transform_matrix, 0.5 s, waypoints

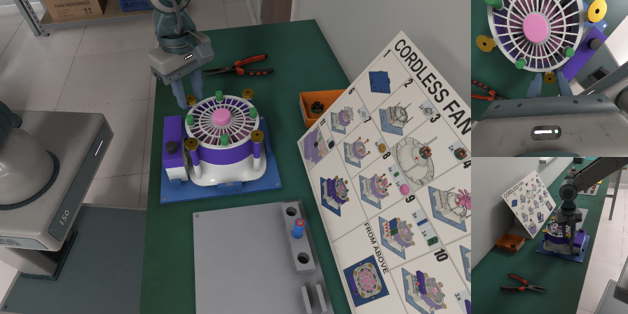R 439 144 123, 0 -1 -100, -66 -76 0, 31. Camera 605 -335 542, -10 61 -78, 99 10 -5
matrix: 0.755 -0.655 0.002 0.439 -0.655 -0.755 -0.007 0.144 0.006 0.004 -1.000 0.123; gripper: 0.031

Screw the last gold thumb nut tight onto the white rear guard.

matrix: 0.883 0.470 0.000 0.439 0.470 -0.883 -0.009 0.145 -0.004 0.008 -1.000 0.123
